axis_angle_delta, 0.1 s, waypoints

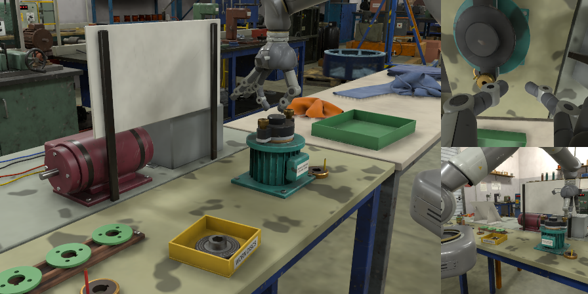R 712 183 201, 0 0 -100, 83 56 0, 28, tips 0 -23 173, 30 125 157, 0 28 178, -30 122 159. Camera -474 720 495, 91 -29 -31, -30 -95 1

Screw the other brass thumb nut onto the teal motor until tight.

position: -0.1 -1.2 0.0; rotation: 0.08 -0.38 0.92 0.3; gripper: 3.4; thumb: 0.0 -0.6 0.2; index: 0.0 -0.2 0.1; middle: 0.0 -0.1 0.0; ring: 0.0 0.3 -0.2
